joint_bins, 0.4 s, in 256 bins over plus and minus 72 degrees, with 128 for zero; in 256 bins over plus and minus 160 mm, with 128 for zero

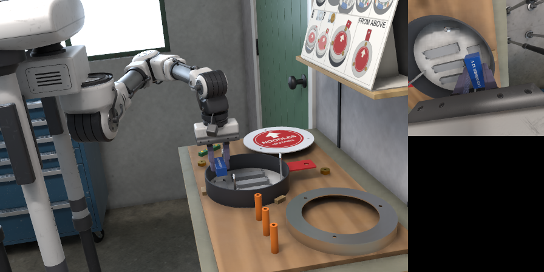R joints -71 98 82 141 -101 -89 20, 545 1 89, 1 0 -100, -100 0 -1, 27. Torso joints 649. Base. Camera 426 -1020 564, 8 93 -35, 99 -12 -10

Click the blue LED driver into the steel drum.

129 124 140 129 140 133 127 0 127 128 128 128
